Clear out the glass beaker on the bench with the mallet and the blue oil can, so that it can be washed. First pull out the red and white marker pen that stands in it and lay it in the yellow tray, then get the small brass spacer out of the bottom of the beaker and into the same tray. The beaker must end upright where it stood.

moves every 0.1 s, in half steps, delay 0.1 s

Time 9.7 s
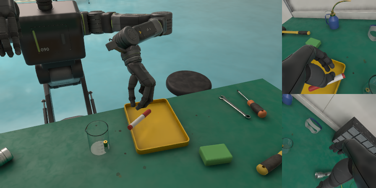C535 R421556391500600500534500406096t515488623i521606624m504606625r487607622l472604602e340540417 L501612396480592465414500550003t515462623i523443625m506444624r490458557l478459552e525574496

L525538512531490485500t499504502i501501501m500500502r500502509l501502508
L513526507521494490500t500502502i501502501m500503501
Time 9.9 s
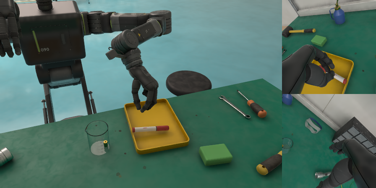C535 R421556391500600500534501406096t515488623i521606624m504606625r487607622l472604602e340540417 L505617398488596476411500546001t515460622i523444625m506445624r490458557l478459552e523573493

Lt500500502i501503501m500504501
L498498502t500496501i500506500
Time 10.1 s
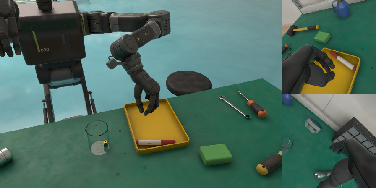C535 R421556390500600500534501406096t515488623i521606624m504606625r487607622l472604602e340540417 L507620399492598484410500544003t515463624i524444626m506445625r490460564l479461558e522573490

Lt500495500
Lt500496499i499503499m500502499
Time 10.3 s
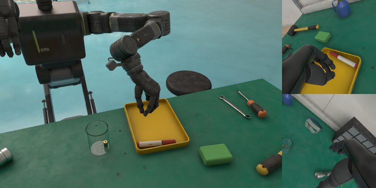C535 R421556391500600500534501406096t515488623i521606624m504606625r487607622l472604602e340540417 L507620399493599485410500544000t515461625i524446626m506448626r490460566l479461560e522573490

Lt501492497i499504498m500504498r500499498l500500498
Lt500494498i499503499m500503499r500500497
